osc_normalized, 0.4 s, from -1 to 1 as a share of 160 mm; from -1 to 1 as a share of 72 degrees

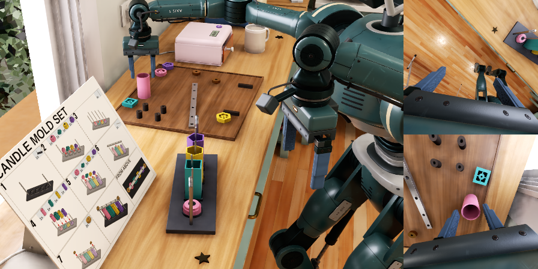R 538 -524 90, 0 0 -100, 99 -16 0, 54. L 380 336 284, 0 0 -100, 0 -100 0, 110. Base. Camera 733 1017 786, -21 -83 -51, -97 24 0

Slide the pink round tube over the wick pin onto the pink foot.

[-0.001, -0.002, -0.154, 0.000, 0.000, 0.000, 0.02, 0.000, 0.000, 0.000, 0.000, 0.000, 0.000, -1.00, 0.000, 0.000, 0.000]
